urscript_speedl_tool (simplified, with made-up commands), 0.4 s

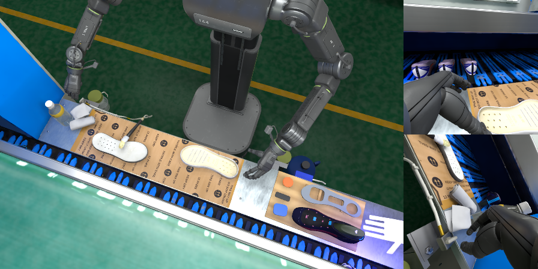R -584 1201 656, -29 96 -7, -6 -9 -99, 7, tips 12 25 104, 13 53 105, 5 36 63, -8 34 56, -18 33 50. L 153 1116 313, -65 74 14, 21 0 98, 81, tips 13 11 103, 18 -88 105, 4 -90 106, -10 -90 102, -24 -88 86. Base. Camera 1252, -2 93 36, 100 2 0

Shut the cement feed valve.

right: speedl(in_tool([-0.001, 0.004, 0.002, 0.00, -0.08, -0.39]), a=5)
right: rq_move(234)
right: set_thumb([0.000, 0.000, 0.000])
right: set_index([0.000, 0.000, 0.000])
right: set_middle([0.000, 0.000, 0.000])
right: set_ring([0.000, 0.000, 0.000])
right: set_little([0.000, 0.000, 0.000])
left: speedl(in_tool([0.000, 0.000, 0.000, 0.00, 0.00, 0.00]), a=5)
left: rq_move(0)
left: set_thumb([0.000, 0.000, 0.000])
left: set_index([0.000, 0.000, 0.000])
left: set_middle([0.000, 0.000, 0.000])
left: set_ring([0.000, 0.000, 0.000])
left: set_little([0.000, 0.000, 0.000])
set_base([0.000, 0.000, 0.000])
